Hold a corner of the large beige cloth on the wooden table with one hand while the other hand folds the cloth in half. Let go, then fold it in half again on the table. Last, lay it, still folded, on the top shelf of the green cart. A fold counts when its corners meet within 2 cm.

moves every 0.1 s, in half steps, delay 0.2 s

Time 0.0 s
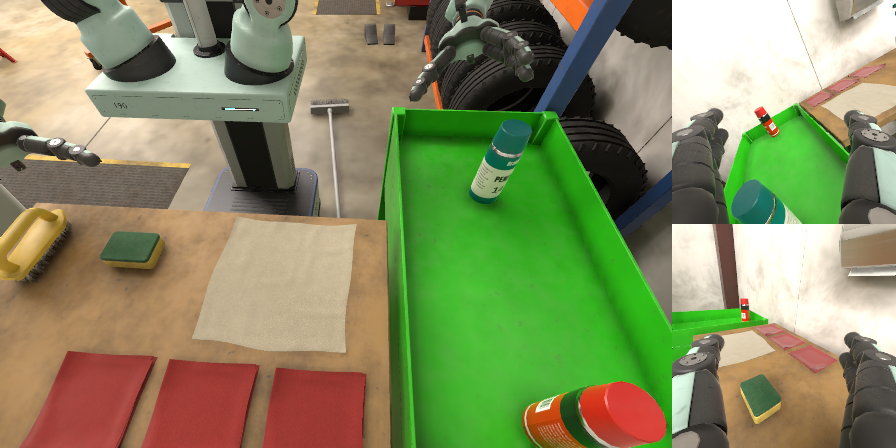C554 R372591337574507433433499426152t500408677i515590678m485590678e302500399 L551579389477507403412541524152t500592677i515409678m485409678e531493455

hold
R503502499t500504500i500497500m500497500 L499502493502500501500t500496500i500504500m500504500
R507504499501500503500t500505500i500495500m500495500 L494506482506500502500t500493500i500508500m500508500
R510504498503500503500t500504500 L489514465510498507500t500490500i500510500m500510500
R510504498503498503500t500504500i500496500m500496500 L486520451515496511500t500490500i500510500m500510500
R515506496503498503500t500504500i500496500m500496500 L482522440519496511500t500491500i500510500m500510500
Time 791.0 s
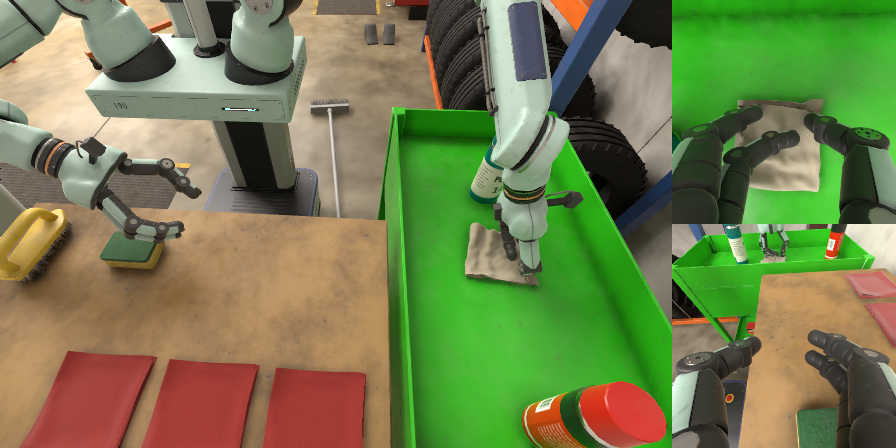C554 R420613344581557492484508402060t500458677i515541678m485541678e284582388 L584643337534594492493494400029t500538676i515463678m485509662e548536420

L500510500
L504506500
L509506499502498501500
L518506499502496501500
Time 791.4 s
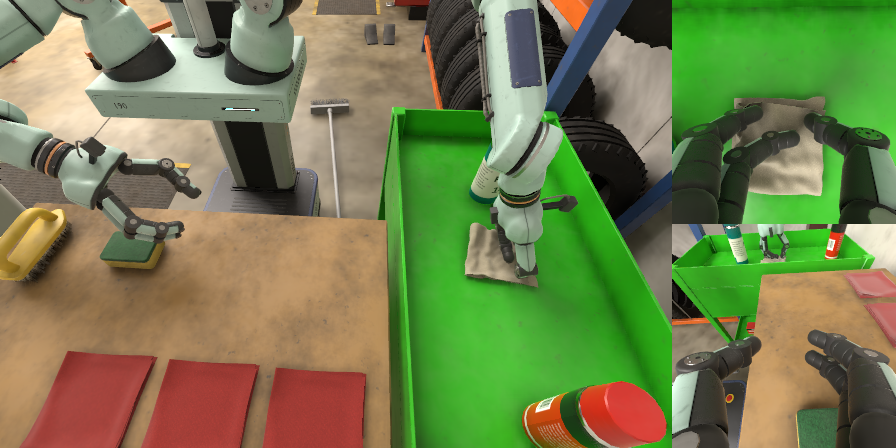C554 R420613344581557492484508402060t500458677i515541678m485541678e284582388 L584645337534594492492494400029t500538676i515464678m485509662e548537420

L526506496500494500500
L530506496500494500500
L535506495502494501500
L537506494502492501500
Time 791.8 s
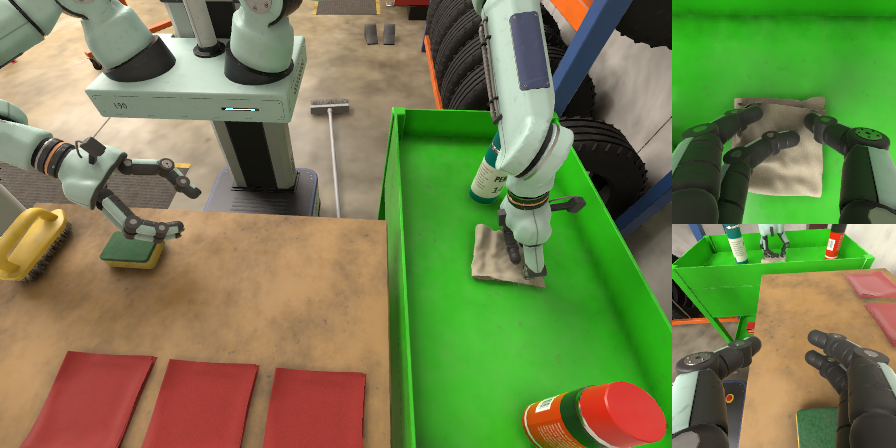C554 R420613344581557492484508402060t500458677i515541678m485541678e284582388 L588645336534594493496494400029t500538676i515464678m485509662e548539419

L539506495500492500500
L541506496500492500500
L541506496500490500500
L542506494500490500500e501536483
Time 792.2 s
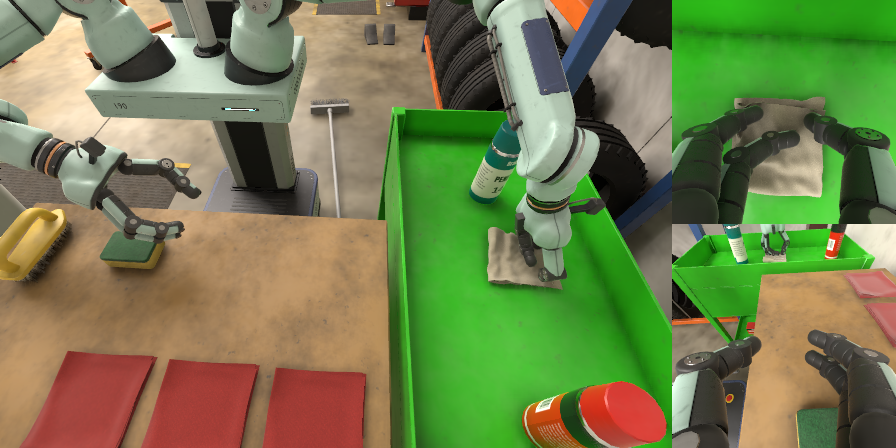C554 R420613344581557492484508402060t500458677i515541678m485541678e284582388 L595645335534594494501494400029t500537676i515464678m485509662e548542416

L542506494502492501500
L541506496500492500500
L537506496500492500500
L532506496
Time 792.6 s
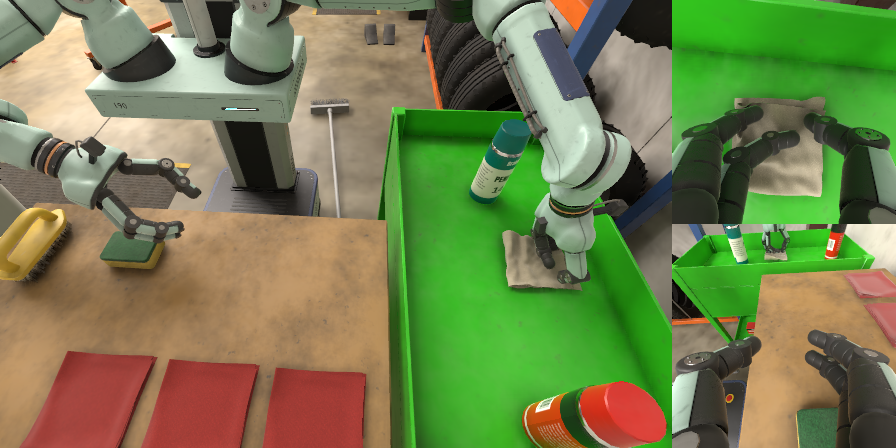C554 R420613344581557492484508402060t500458677i515541678m485541678e284582388 L604645334534594497507494400028t500537676i515464678m485509662e548548413

L528506497
L524506499501498498500
L522506501
L517506501500498500500
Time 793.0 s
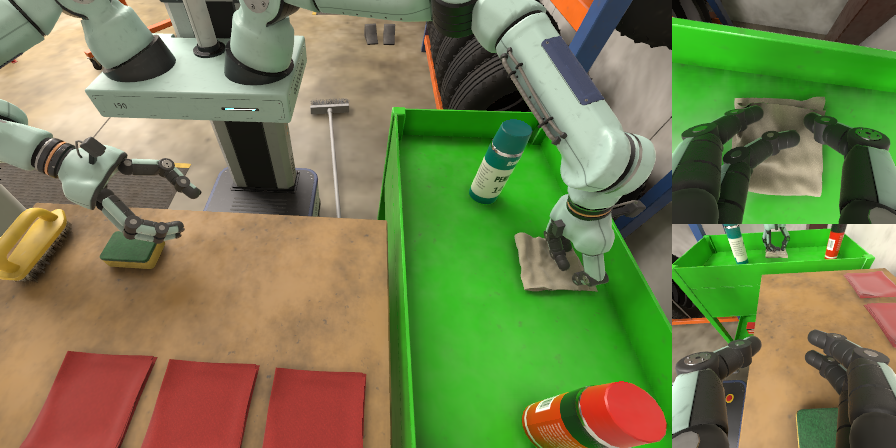C554 R420613344581557492484508402060t500458677i515541678m485541678e284582388 L610645333534594498510494401028t500537676i515464678m485509662e547553410

L511506500
L506506501
hold
hold
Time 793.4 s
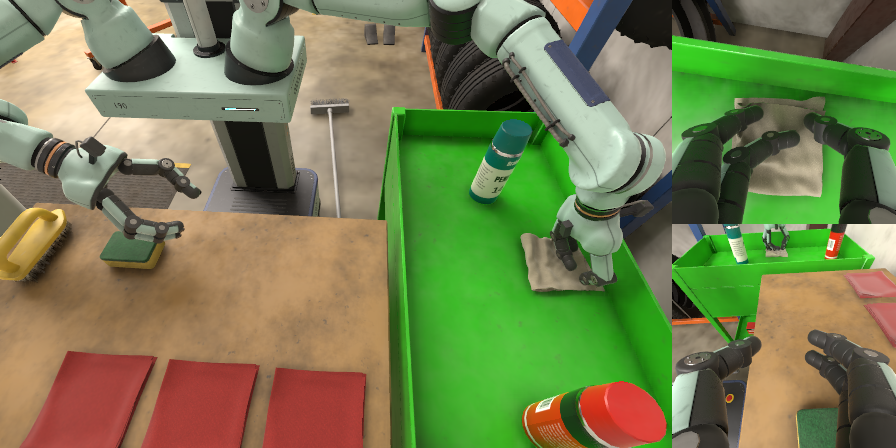C554 R420613344581557492484508402060t500458677i515541678m485541678e284582388 L613645333534594498511494401028t500537676i515464678m485509662e546555408

hold
L504506502
L506506502
L508506506
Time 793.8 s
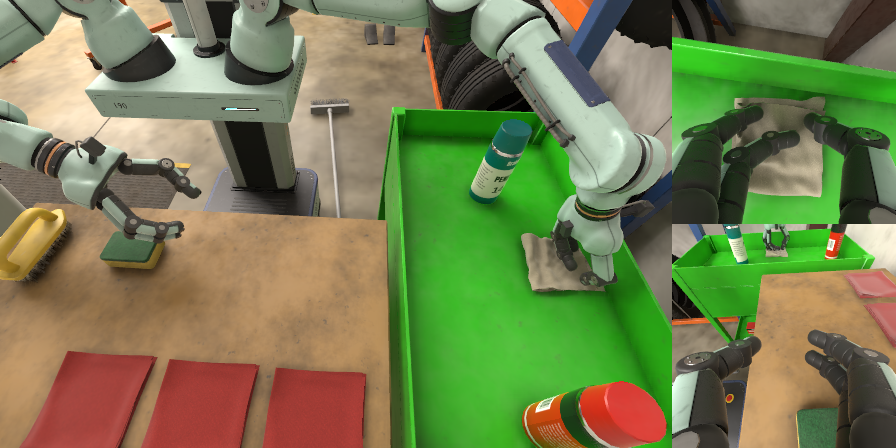C554 R420613344581557492484508402060t500458677i515541678m485541678e284582388 L613645333534594498511494401028t500537676i515464678m485509662e546556408

L509506510
L511506515
L510506517
L509506519
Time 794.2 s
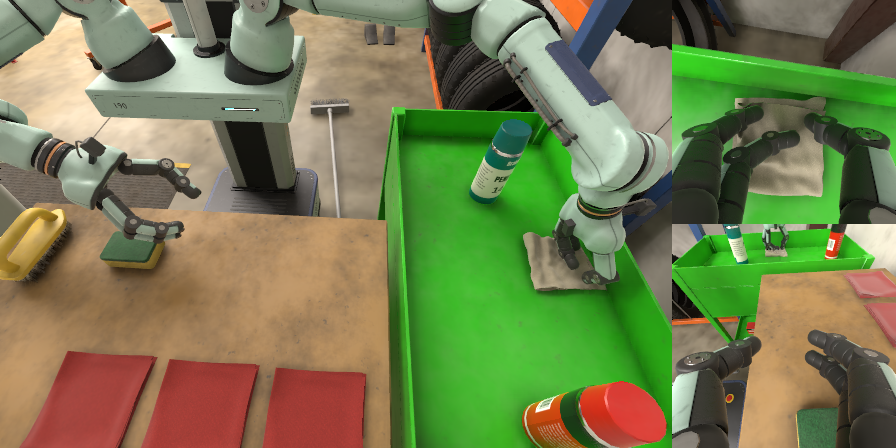C554 R420613344581557492484508402060t500458677i515541678m485541678e284582388 L615645334534594498511493401029t500538676i515464678m485509662e546556408

L508506521
L508506523
L508506523
L507506520
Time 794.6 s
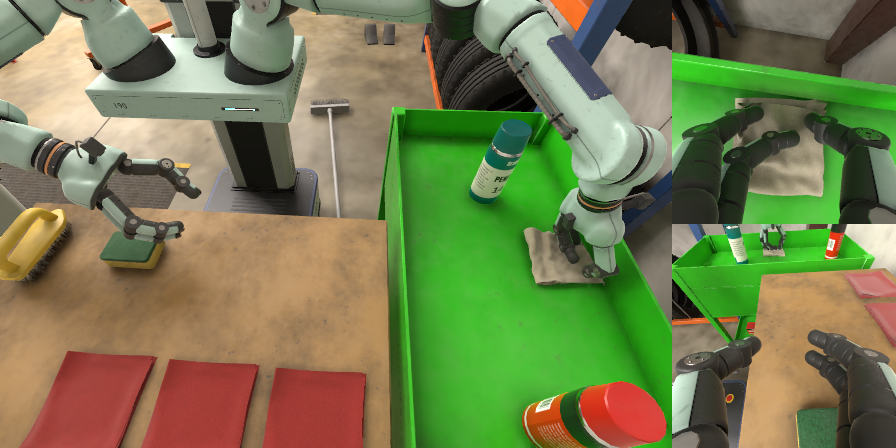C554 R420613344581557492484508402060t500458677i515541678m485541678e284582388 L616645337534594498511493401029t500538676i515465678m485509662e548555411

L507506518
L507506514
L506506511
L505506509
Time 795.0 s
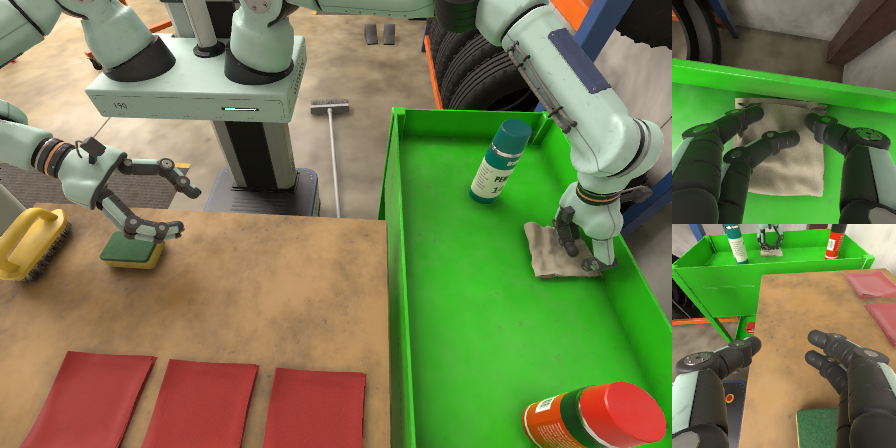C554 R420613344582557492484508402060t500458677i515541678m485541678e284582388 L618645341534594498511493401029t500538676i515465678m485509662e549553414

L503506508
L502506505
hold
hold
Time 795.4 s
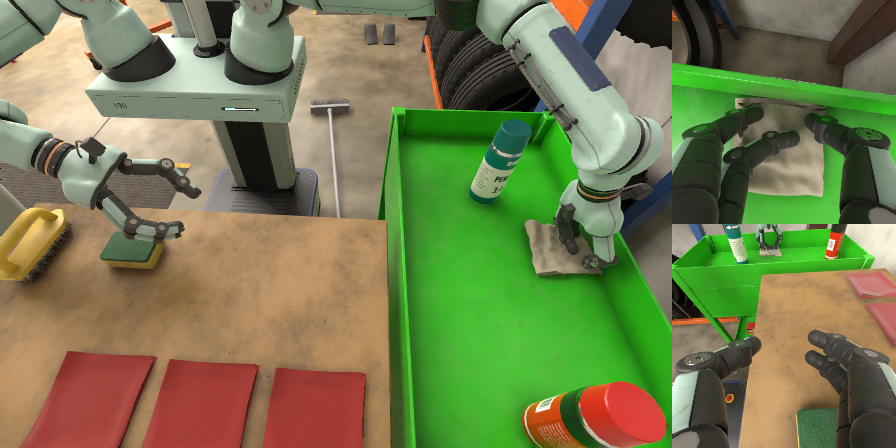C554 R420613344581557492484508402060t500458677i515541678m485541678e284582388 L618645342534594498511493401029t500538676i515465678m485509662e550553416

L501504503
L501502503
L499496502
L497490503
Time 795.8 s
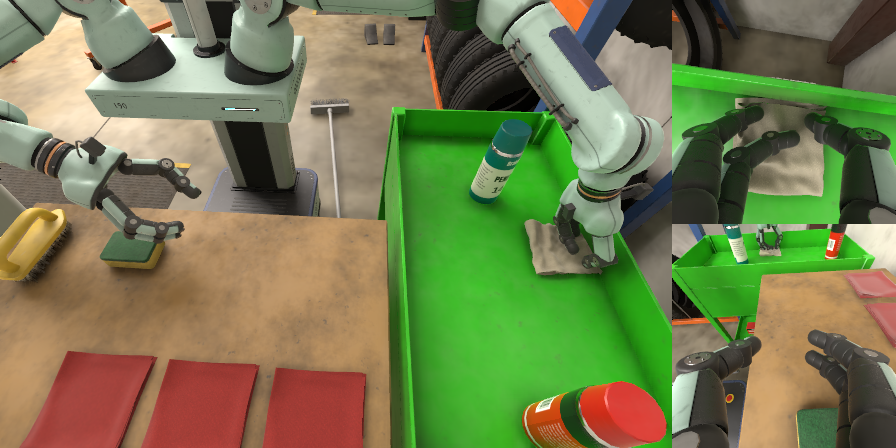C554 R420613344581557492484508402060t500458677i515541678m485541678e284582388 L618645343534594498511493401029t500538676i515465678m485509662e550553416

L491482507
L487476510
L480472511
L478472510
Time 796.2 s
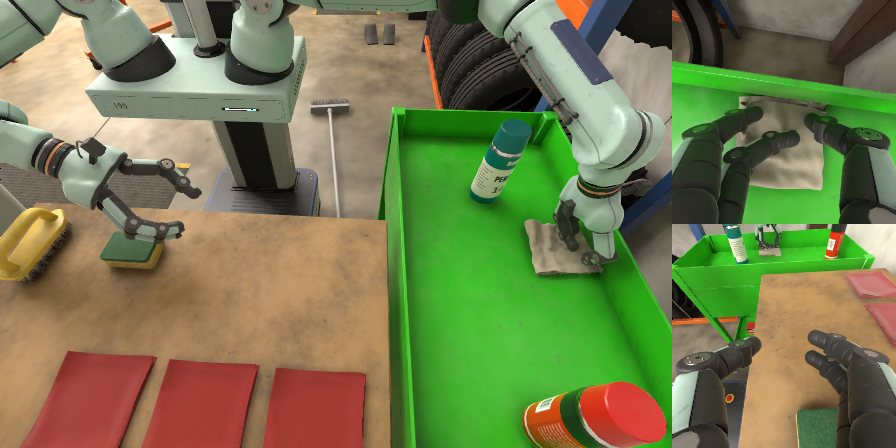C554 R420613344581557492484508402060t500458677i515541678m485541678e284582388 L617643344534594498511494401029t500538676i515464678m485509662e550550417

L483476510
L488484508
hold
hold
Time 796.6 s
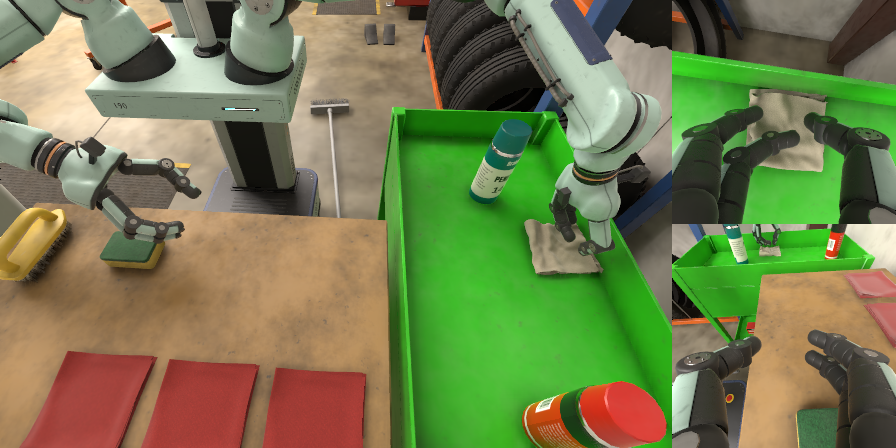C554 R420613344581557492484508402060t500458677i515541678m485541678e284582388 L613637346534594498511494401029t500538676i515464678m485509662e550543421

hold
Le504510502
Le506514507
Le508518508
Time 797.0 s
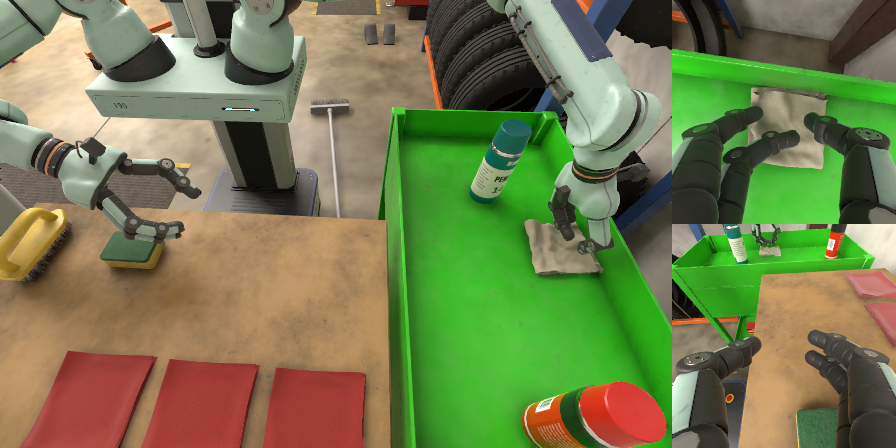C554 R420613344581557492484508402060t500458677i515541678m485541678e284582388 L613637346534594498511494401029t500538676i515464678m485509662e550542421

Le508516508
L498498499t500498500i500502500m500461516e506514507
L498498495503506499500t500501500i500499500m500462515e501508503
L495496491503512499500t500505500i500495500m500460511e499498497
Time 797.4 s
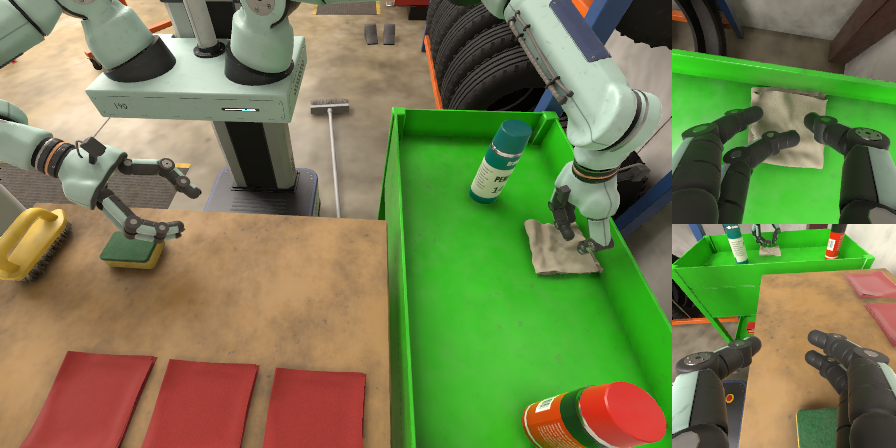C554 R420613344581557492484508402060t500458677i515541678m485541678e284582388 L613637346534594498511494401030t500538676i515464678m485508663e551545423

L491492485503522499500t500509500i500491500m500473503
L488490482504530500500t500511500i500489500m500480501
L487490479506534501500t500511500i500489500m500485500
L486490477506534501500t500511500i500489500m500487500
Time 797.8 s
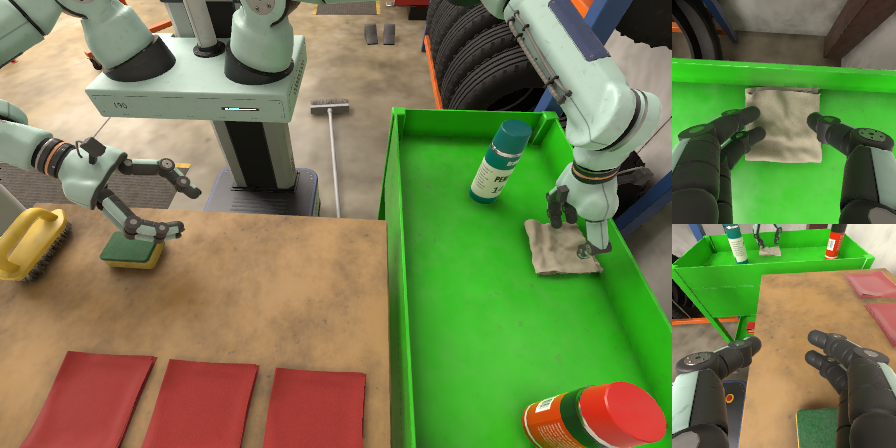C554 R420613344581557492484508402060t500458677i515541678m485541678e284582388 L611636343534594496499496400062t500544676i515458678m485460678e551545423

L486488477505534498500t500508500i500492500
L484488476505534498500i500495500
L485488478504534500500
L485490478504534500500
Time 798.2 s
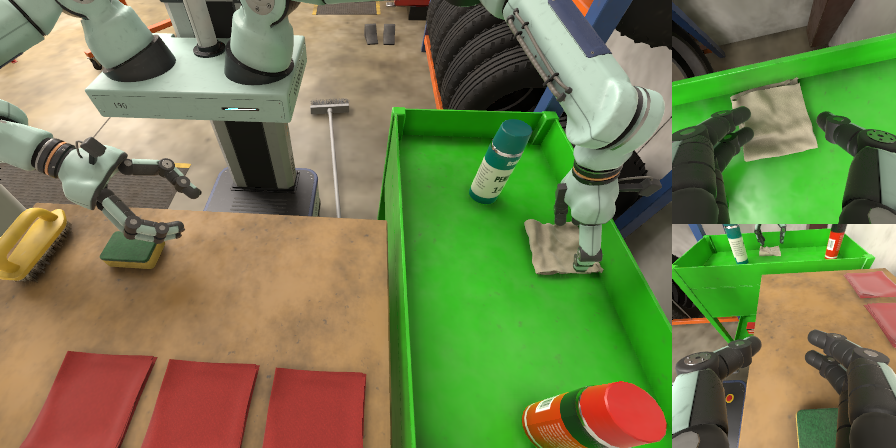C554 R420613344581557492484508402060t500458677i515541678m485541678e284582388 L609634339533594492477500403086t500555676i515447678m485446678e551545423

L486490477504534500500
L486492477506534501500
L488494477507534499500
L491496476506534496500e499514491
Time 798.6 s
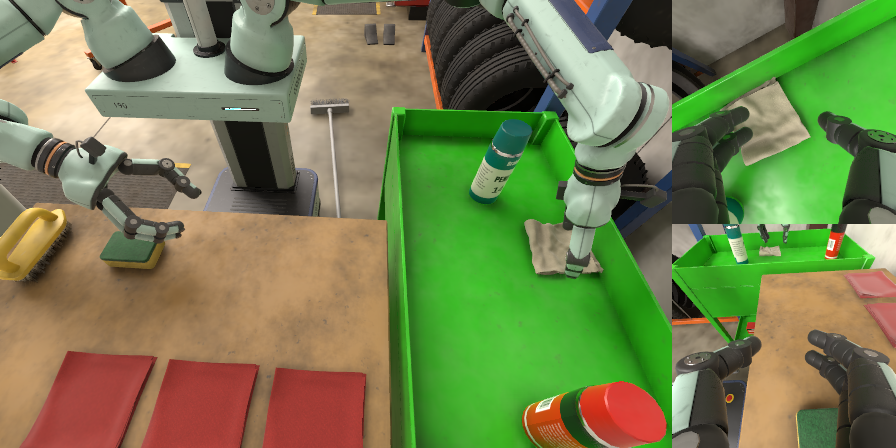C554 R420613344581557492484508402060t500458677i515541678m485541678e284582388 L606632333531594488451504413089t500557676i515445678m485445678e551546422

L491500476506534496500e499520491
L492502477506534496500
L492502477509534495500
L492500477509534495500
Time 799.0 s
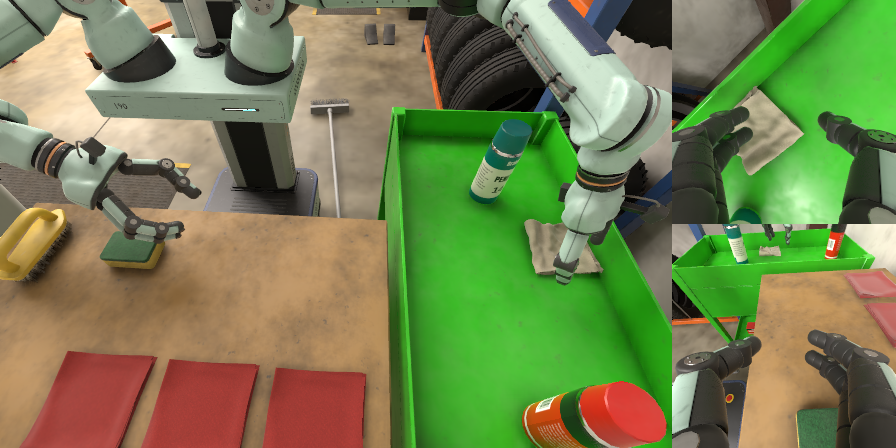C554 R420613344581557492484508402060t500458677i515541678m485541678e284582388 L603631328529595485431510429089t500557676i515445678m485445678e551549420

L493502475507534494500
L492502477507534494500
L492502477507534494500
L492500477506534496500
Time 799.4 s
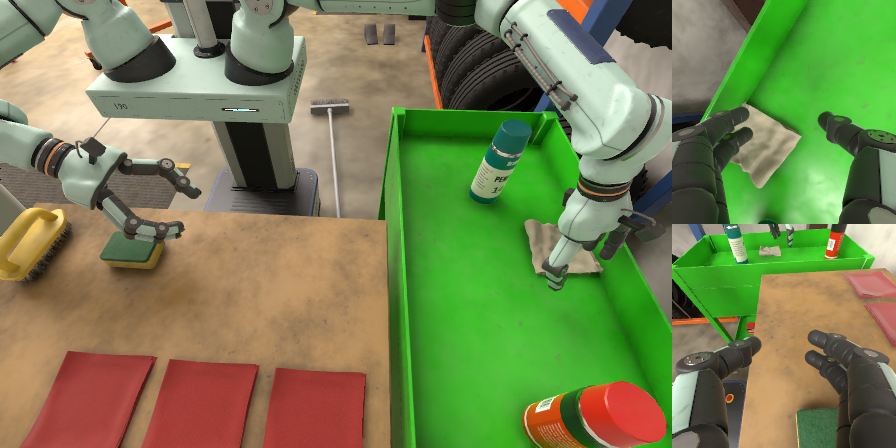C554 R420613344581557492484508402060t500458677i515541678m485541678e284582388 L602632323528594483415516449089t500557676i515445678m485445678e550551417

L493502475506534496500
L492502477507534494500
L492504477509534495500
L495502476507534494500
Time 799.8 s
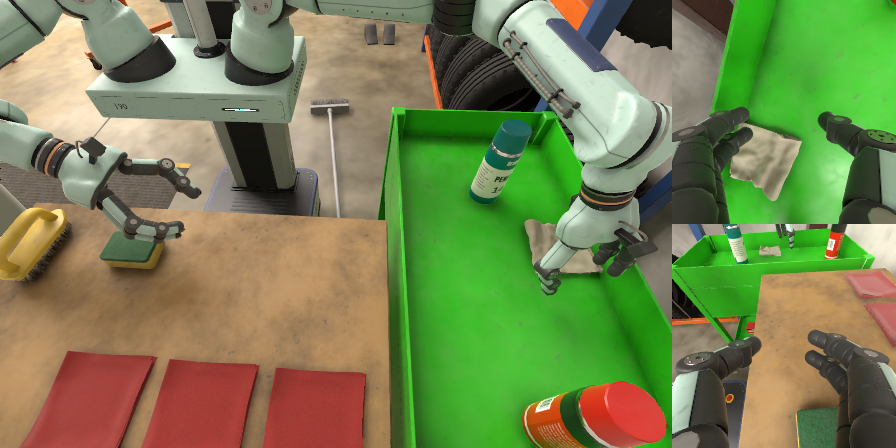C554 R420613344581557492484508402060t500458677i515541678m485541678e284582388 L601632319527594481407521470089t500557676i515445678m485445678e549554413

L497502477507534494500
L501504478507532494500
L502504479507532494500
L504504480507534494500
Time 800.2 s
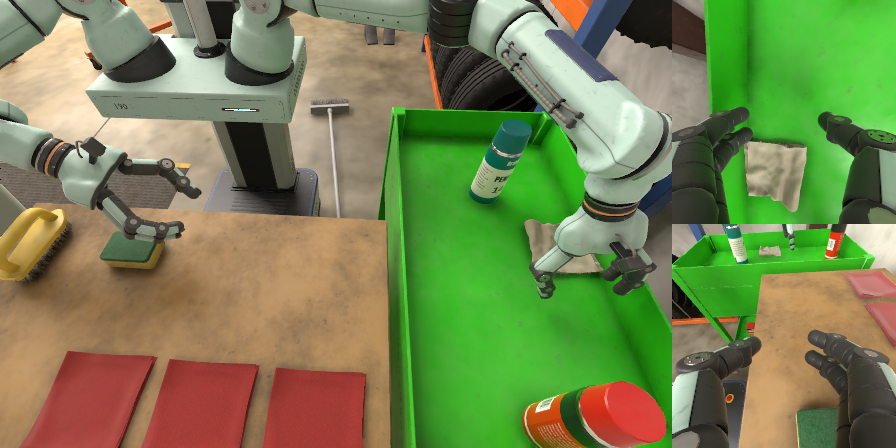C554 R420613344581557492484508402060t500458677i515541678m485541678e284582388 L600633314526595480403525496089t500557676i515445678m485445678e547557409

L502504479507534494500
L502506479507534494500
L503504477507534494500
L504506480505532493500
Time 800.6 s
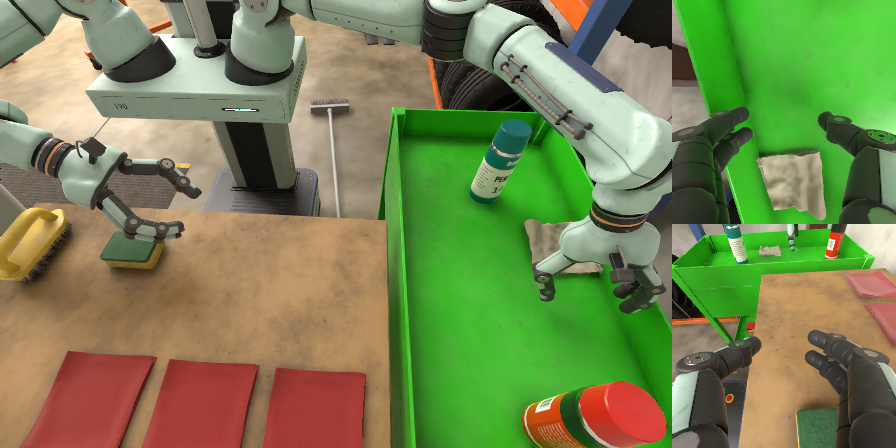C554 R420613344581557492484508402060t500458677i515541678m485541678e284582388 L600634309524595479407529524089t500557676i515445678m485445678e543561403

L503504477505532493500
L502504479507532494500
L502504481507528494500
L503502484505526493500
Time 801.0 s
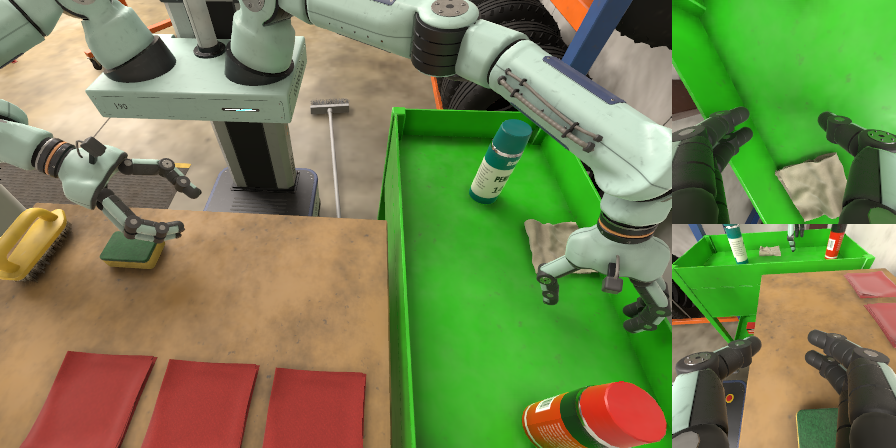C554 R420613344581557492484508402060t500458677i515541678m485541678e284582388 L601635304522595478417530547089t500557676i515445678m485445678e538564396

L504502486502522494500e449508447
L501502492502516494500e446506449
L497504497503508497500e461502464
hold
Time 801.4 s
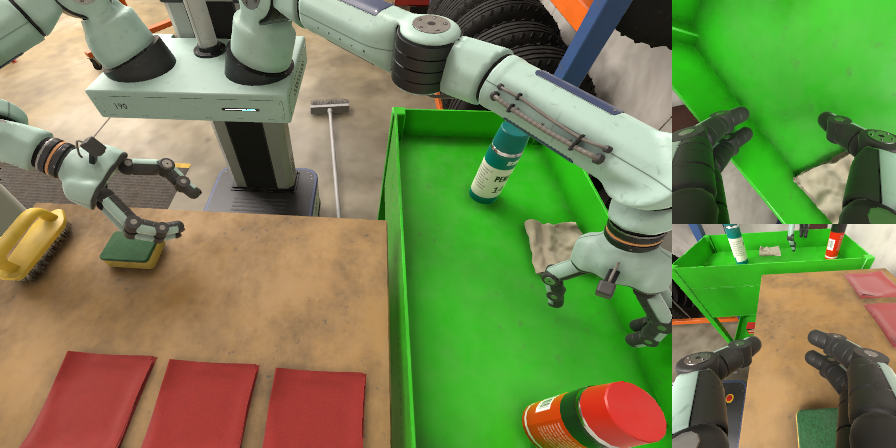C554 R420613344581557492484508402060t500458677i515541678m485541678e284582388 L601635301521595477428531562089t500557676i515445678m485445678e529566385

hold
L500500500500500500500
hold
hold
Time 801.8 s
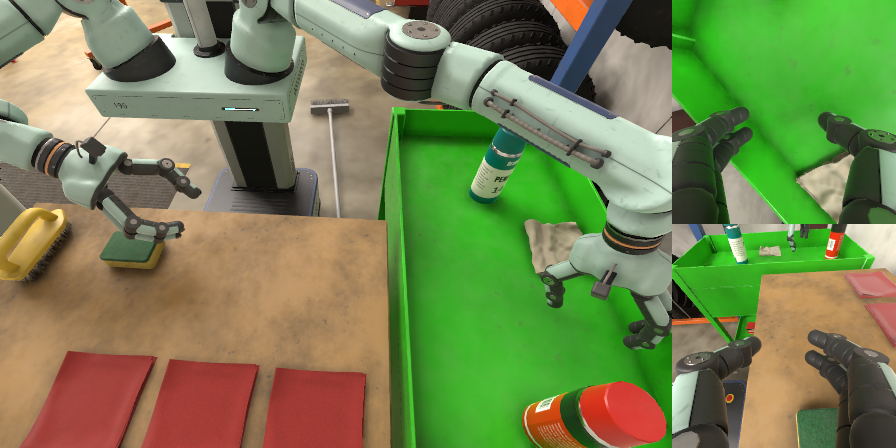C554 R420613344581557492484508402060t500458677i515541678m485541678e284582388 L601636301521595477430531564089t500557676i515445678m485445678e524566380

L500500500
hold
L501500503500498500500
L499500502500494500500
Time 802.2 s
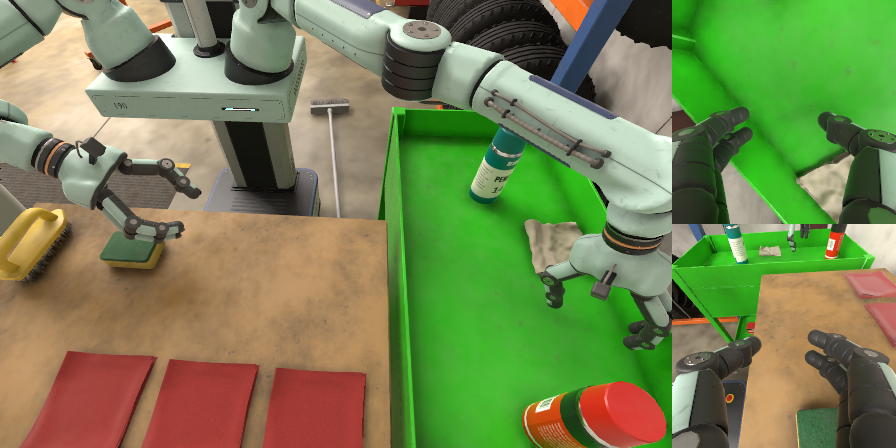C554 R420613344581557492484508402060t500458677i515541678m485541678e284582388 L601636301521595477430531564089t500557676i515445678m485445678e525566381

L498500504499492502500
L498500504501492503500e509500508
L498500504501492503500
L499500506500490504500
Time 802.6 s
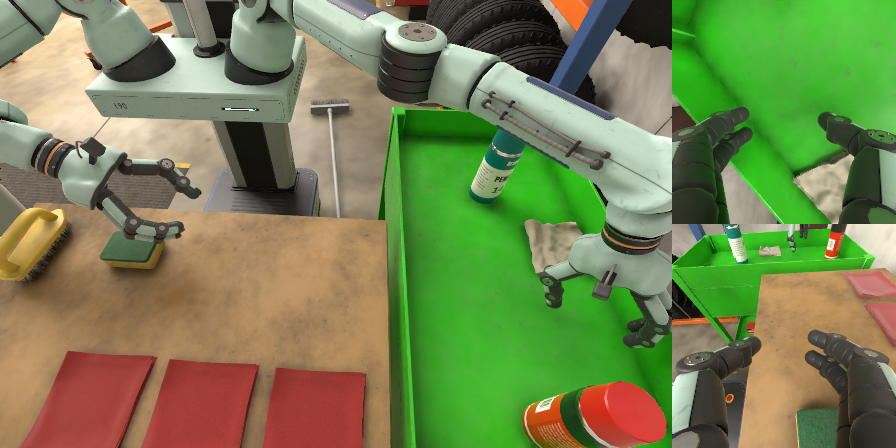C554 R420613344581557492484508402060t500458677i515541678m485541678e284582388 L601636301521595478428531562089t500557676i515445678m485445678e523566379

L497500507500486504500
L497500507500484504500e507498505
L497500507500484504500e509498508
L500500511500482504500e511500509
